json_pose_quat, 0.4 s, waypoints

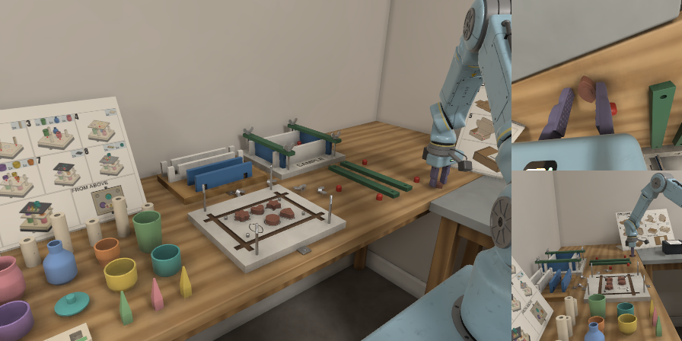R 433 -430 816, 0 0 -100, 14 99 0, 33. Camera -42 525 1251, 75 -53 -39, -58 -82 -1
{"arm": {"position": [0.433, -0.430, 0.816], "rotation": [0.001, -0.071, -0.997, 0.001], "gripper": 0.033}}

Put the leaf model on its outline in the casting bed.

{"arm": {"position": [0.433, -0.431, 0.816], "gripper": 0.020}}
